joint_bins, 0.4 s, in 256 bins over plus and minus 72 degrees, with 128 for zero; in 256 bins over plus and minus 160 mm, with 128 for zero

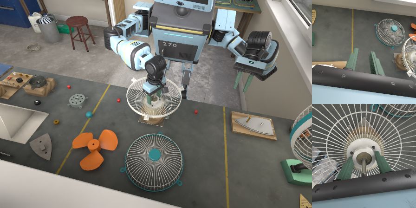R joints 128 15 -92 76 -83 91 4, 575 -53 138, 0 0 -100, 84 -54 0, 55. L joints 92 51 -22 117 -117 100 28, 563 316 296, 69 -15 -71, -21 -98 0, 30. Torso joints 346. Base. Camera 1164 59 797, -64 -11 -76, -21 98 4

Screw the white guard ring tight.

132 128 123 128 132 125 213 113 130 128 128 128 128 129 128 69 125 128 128 128
